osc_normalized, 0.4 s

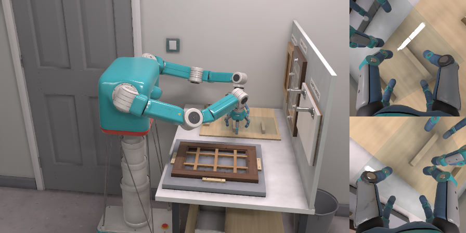R 565 39 880, 2 39 -92, 100 -5 0, 84, tips 0 -49 123, 49 0 123, 0 48 123, -50 0 123. L 573 160 878, -2 -40 -92, -100 4 1, 84, tips 0 49 123, 48 0 123, 0 -49 124, -51 0 123. Base. Camera 425 -1821 1769, -9 91 -41, 99 10 -1

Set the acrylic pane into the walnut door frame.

[-0.191, -0.386, 0.078, -0.002, 0.017, 0.007, -0.33, 0.000, 0.000, 0.000, 0.000, 0.000, 0.000, 0.000, 0.001, -0.007, 0.008, 0.000, -0.003, -0.182, -0.386, 0.075, 0.003, 0.013, 0.008, 0.02, 0.000, -0.031, -0.003, -0.041, 0.000, -0.007, 0.000, 0.037, -0.006, 0.023, 0.000, -0.002, 0.000, 0.000, 0.000]
